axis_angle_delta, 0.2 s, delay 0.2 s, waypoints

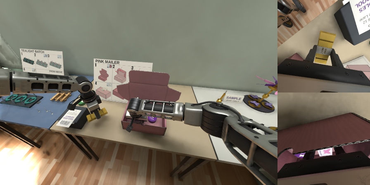R 476 39 22, 30 -3 -95, 9 100 0, 52. L 458 276 83, 1 -1 -100, 77 63 0, 44. Base. Head 5 41. Camera 124 7 557, 75 6 -66, 8 -100 0

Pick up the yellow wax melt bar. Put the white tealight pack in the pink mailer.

right position: 0.0 -0.1 0.0; gripper: 6.7
left position: 0.0 0.0 0.0; rotation: 0.56 0.54 0.63 0.8; gripper: 3.5
base: 0.0 0.0 0.0
